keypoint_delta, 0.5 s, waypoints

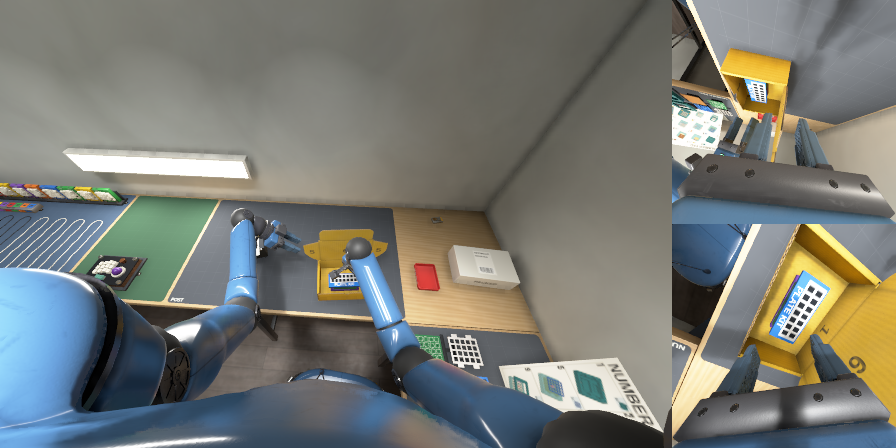R 72 784 384, 2 99 13, -67 -8 74, 71. L -153 733 481, 71 71 1, -3 2 100, 34. Base. Camera 925, 0 78 62, 100 0 0

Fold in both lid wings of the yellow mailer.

R557461492456499566472496459 L501500501499501499499501499 B500500500
